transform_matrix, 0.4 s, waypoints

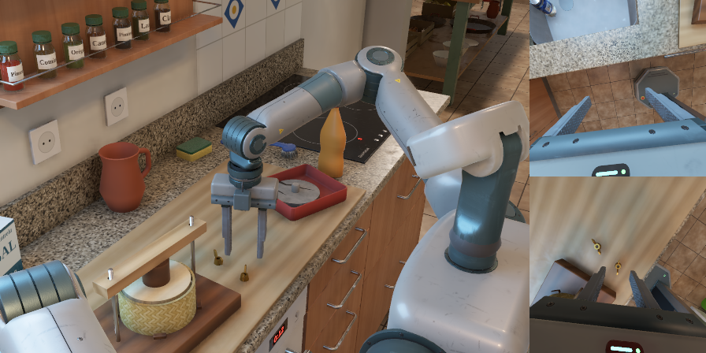R 528 -199 999, 0 0 -100, -92 -38 0, 56. L 329 475 1152, 0 0 -100, 0 -100 0, 128. Base. Camera -48 758 1779, 43 -77 -48, -87 -50 2
right matrix: 0.383 -0.924 0.001 0.528 -0.924 -0.383 -0.002 -0.199 0.003 0.000 -1.000 0.999; gripper: 0.056
left matrix: 1.000 0.000 -0.002 0.329 0.000 -1.000 -0.003 0.475 -0.002 0.003 -1.000 1.152; gripper: 0.128
base: 0.000 0.000 0.000

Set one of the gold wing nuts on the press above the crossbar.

right matrix: 0.405 -0.915 0.001 0.527 -0.915 -0.405 -0.004 -0.200 0.004 0.000 -1.000 0.938
left matrix: 1.000 0.001 -0.001 0.329 0.001 -1.000 -0.001 0.475 -0.001 0.001 -1.000 1.152
